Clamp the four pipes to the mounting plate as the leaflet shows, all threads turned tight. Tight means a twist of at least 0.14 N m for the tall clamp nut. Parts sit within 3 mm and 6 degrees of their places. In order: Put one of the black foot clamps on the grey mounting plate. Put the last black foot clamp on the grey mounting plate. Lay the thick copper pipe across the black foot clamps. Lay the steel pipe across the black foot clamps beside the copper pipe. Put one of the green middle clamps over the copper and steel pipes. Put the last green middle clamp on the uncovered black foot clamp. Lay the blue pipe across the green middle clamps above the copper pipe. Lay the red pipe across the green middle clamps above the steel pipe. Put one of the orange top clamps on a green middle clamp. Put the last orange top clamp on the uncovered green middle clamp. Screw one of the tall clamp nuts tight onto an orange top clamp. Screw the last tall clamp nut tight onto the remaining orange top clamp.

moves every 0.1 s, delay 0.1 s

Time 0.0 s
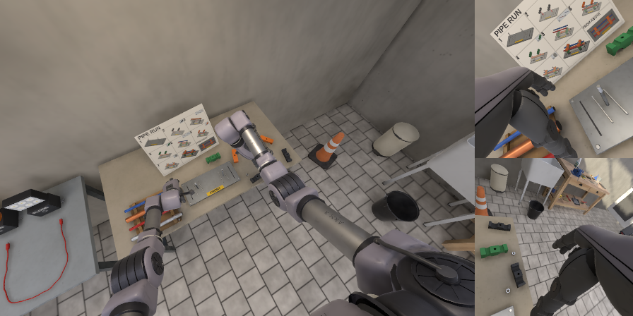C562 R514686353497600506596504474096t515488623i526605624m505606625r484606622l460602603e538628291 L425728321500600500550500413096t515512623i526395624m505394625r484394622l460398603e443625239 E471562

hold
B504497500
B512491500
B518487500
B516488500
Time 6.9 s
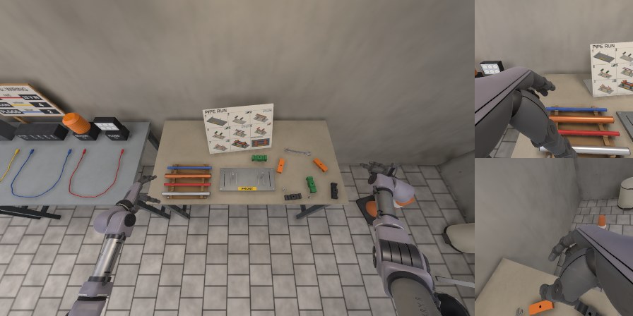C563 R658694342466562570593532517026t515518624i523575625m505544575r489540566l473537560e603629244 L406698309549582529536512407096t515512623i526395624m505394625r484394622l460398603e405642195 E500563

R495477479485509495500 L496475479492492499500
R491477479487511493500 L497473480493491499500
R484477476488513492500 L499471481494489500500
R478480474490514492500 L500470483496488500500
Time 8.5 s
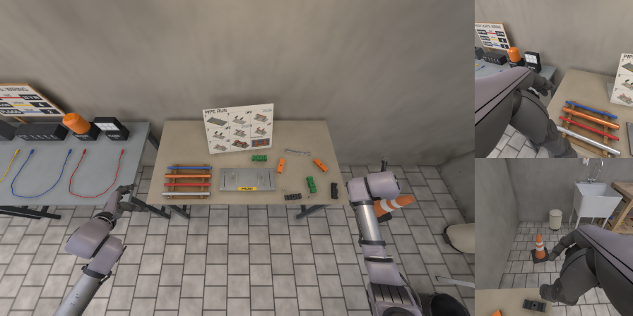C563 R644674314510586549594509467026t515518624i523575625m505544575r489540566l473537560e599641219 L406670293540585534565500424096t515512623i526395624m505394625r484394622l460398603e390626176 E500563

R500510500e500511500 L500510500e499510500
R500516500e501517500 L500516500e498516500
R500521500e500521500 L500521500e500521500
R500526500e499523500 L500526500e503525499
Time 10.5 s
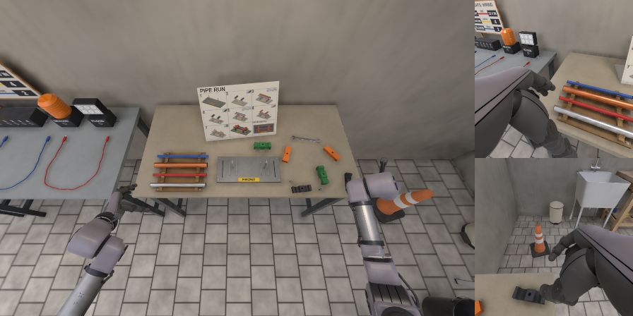C563 R644676315509586549594509467026t515518624i523575625m505544575r489540566l473537560e598642219 L405672293540585535565500424096t515512623i526395624m505394625r484394622l460398603e392628175 E500563

R500519500e501521500 L500518500e497519500
R500513500e503519500 L500513500e493514501
R500507500e502511500 L500507500e495508500
hold
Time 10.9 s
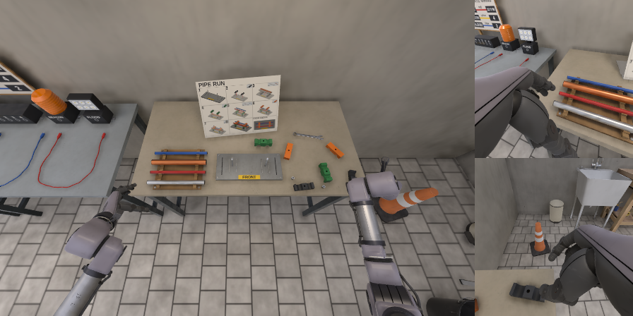C563 R644674314509586549594509467026t515518624i523575625m505544575r489540566l473537560e599641219 L406670293540585535565500424096t515512623i526395624m505394625r484394622l460398603e390626176 E500563

hold
hold
hold
hold
R500510503
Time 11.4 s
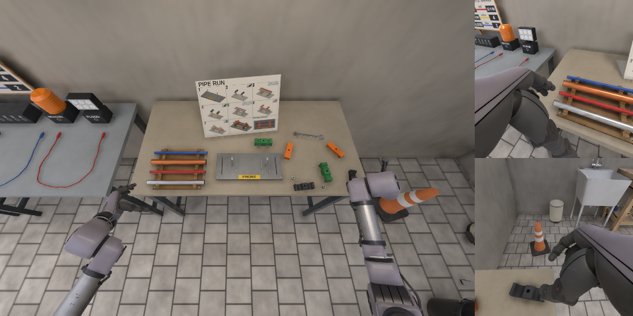C563 R644674315509586549594509467026t515518624i523575625m505544575r489540566l473537560e599641219 L406670293540585535565500424096t515512623i526395624m505394625r484394622l460398603e390626176 E500563

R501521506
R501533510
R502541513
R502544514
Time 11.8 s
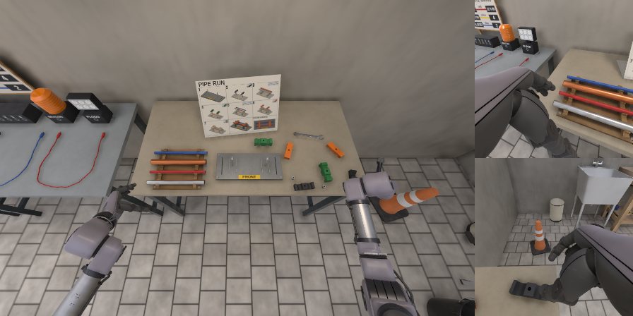C563 R645684317509587549594509467026t515518624i523575625m505544575r489540566l473537560e593643224 L406670293540585534565500424096t515512623i526395624m505394625r484394622l460398603e390626176 E500563

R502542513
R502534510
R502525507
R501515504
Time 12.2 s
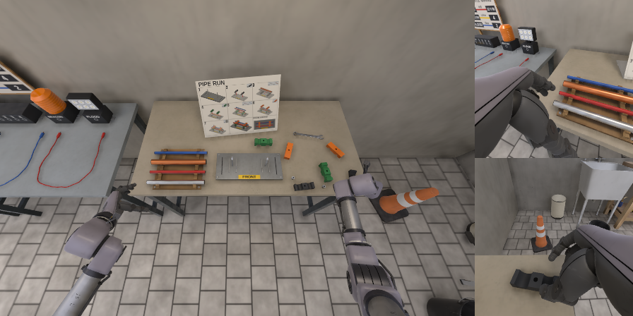C563 R645698322509587549594509467026t515518624i523575625m505544575r489540566l473537560e589643231 L405670293540585535565500424096t515512623i526395624m505394625r484394622l460398603e390626176 E500563

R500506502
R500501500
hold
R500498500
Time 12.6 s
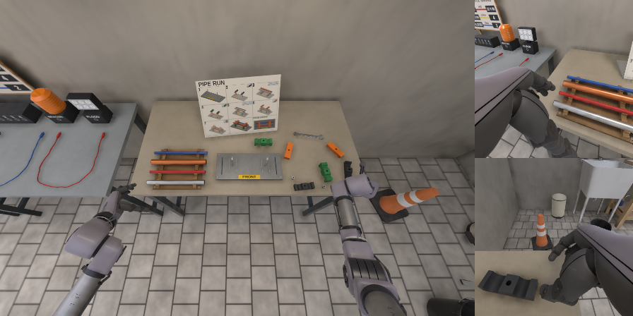C563 R645702323509586549594509467026t515518624i523575625m505544575r489540566l473537560e587643233 L406670293540585534565500424096t515512623i526395624m505394625r484394622l460398603e390626176 E500563

R501491500
R501481500
R501469500
R500460500
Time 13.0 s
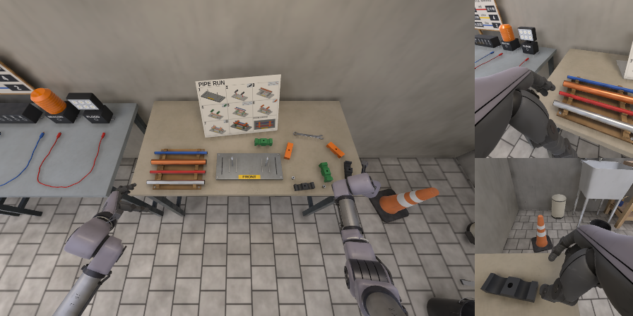C563 R646697323509586549594509467026t515518624i523575625m505544575r489540566l473537560e590643231 L406670293540585534565500424096t515512623i526395624m505394625r484394622l460398603e390626176 E500563

R500455500
R500455499
R498465492
R496476485
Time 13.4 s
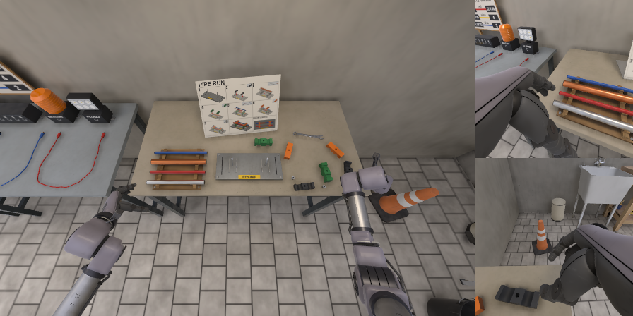C563 R646679323510586550594509467026t515518624i523575625m505544575r489540566l473537560e595641228 L406670293540585534565500424096t515512623i526395624m505394625r484394622l460398603e390626176 E500563

R495489479500501500500
R496496480501501500500
R497500487
hold
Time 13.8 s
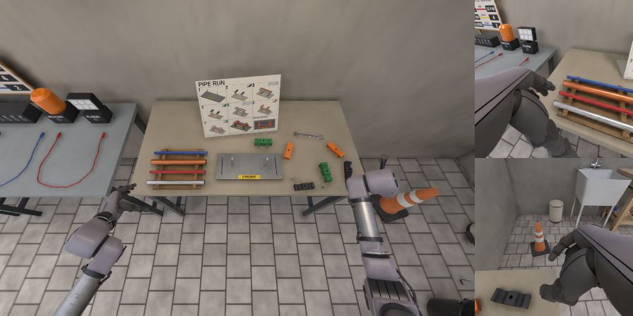C563 R644674315510586550594509466026t515518624i523575625m505544575r489540566l473537560e598641219 L405670293540585534565500424096t515512623i526395624m505394625r484394622l460398603e390626176 E500563

hold
hold
B501500500
B509502500
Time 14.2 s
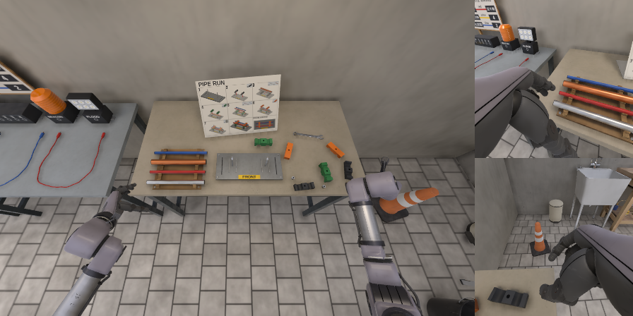C563 R644674314510586550594509466026t515518624i523575625m505544575r489540566l473537560e598641219 L406670293540585534565500424096t515512623i526395624m505394625r484394622l460398603e390626176 E500563

B522505500
B533508500
B533508500
R500500501 B522505500
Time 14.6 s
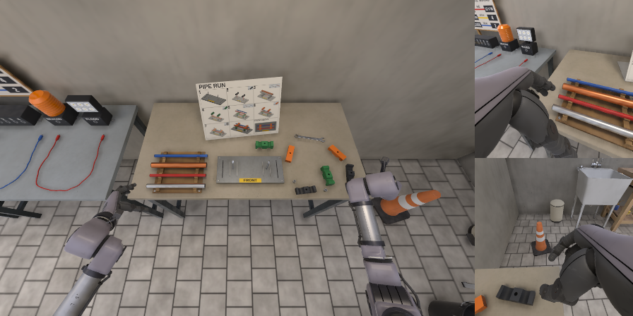C563 R644674315510586550594509466026t515518624i523575625m505544575r489540566l473537560e598641221 L406670293540585535565500424096t515512623i526395624m505394625r484394622l460398603e390626177 E500563

hold
hold
hold
hold
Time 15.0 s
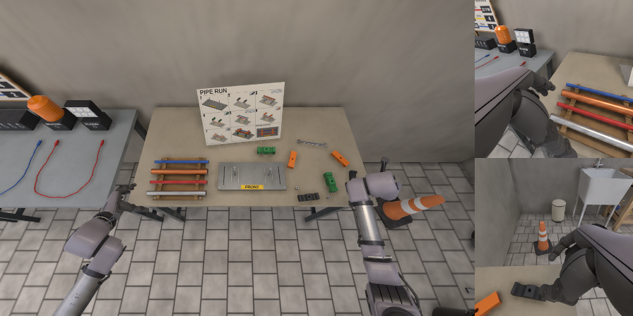C563 R644674314510586550594509466026t515518624i523575625m505544575r489540566l473537560e598641219 L406670293540585534565500424096t515512623i526395624m505394625r484394622l460398603e390626176 E500563

hold
hold
R501509503
R501520507
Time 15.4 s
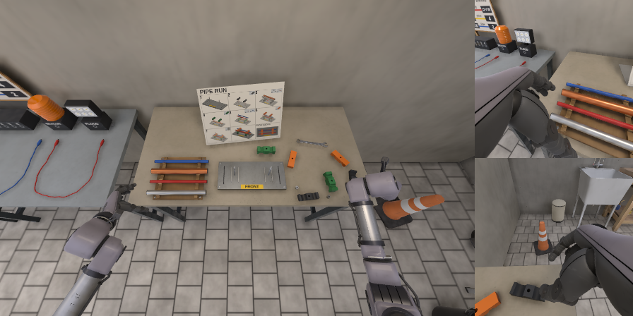C563 R644674315510586550594509466026t515518624i523575625m505544575r489540566l473537560e598642220 L406670293540585534565500424096t515512623i526395624m505394625r484394622l460398603e390626176 E500563

R502533511
R503540513
R503543513499500500500
R502540512
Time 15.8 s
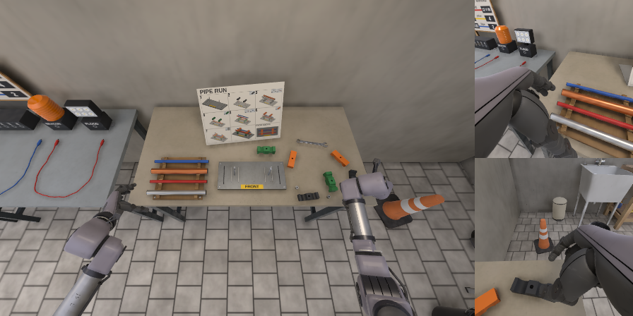C563 R645688319510586550594509466026t515518624i523575625m505544575r489540566l473537560e591643226 L406670293540585535565500424096t515512623i526395624m505394625r484394622l460398603e390626176 E500563

R502534511
R502526508
R501514504
hold
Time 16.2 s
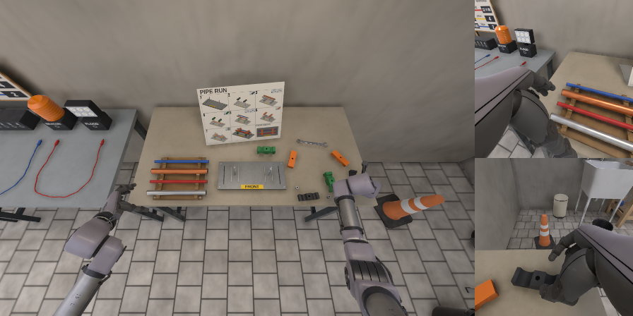C563 R646701323510587549594509466026t515518624i523575625m505544575r489540566l473537560e587642233 L406670293540585535565500424096t515512623i526395624m505394625r484394622l460398603e390626176 E500563

hold
hold
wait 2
R501500500
hold
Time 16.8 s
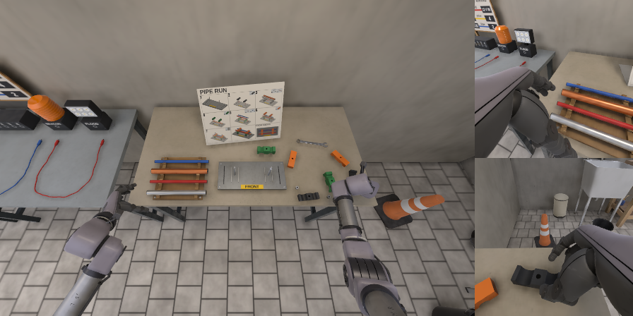C563 R646702323510587549594509466026t515518624i523575625m505544575r489540566l473537560e587642233 L406670293540585534565500424096t515512623i526395624m505394625r484394622l460398603e390626176 E500563

hold
hold
R502508505500501500500
R503516509
R502518511
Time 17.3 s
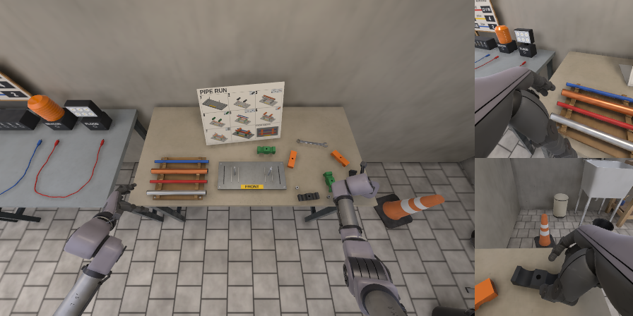C563 R646704324510587549593509465026t515518624i523575625m505544575r489540566l473537560e586641238 L406670293540585534565500424096t515512623i526395624m505394625r484394622l460398603e390626176 E500563

R501514509
R501510506
R501506504
hold
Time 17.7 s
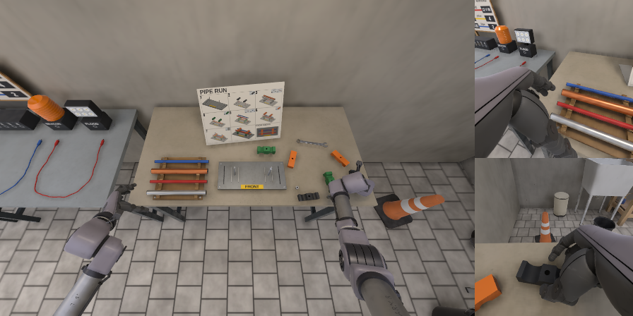C563 R647709328510587549593509465026t515518624i523575625m505544575r489540566l473537560e585639244 L406670293540585535565500424096t515512623i526395624m505394625r484394622l460398603e390626176 E500563

R500501500
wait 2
Rt500502500i500499500
Rt500505500i500496500
Rt500508500i499493500
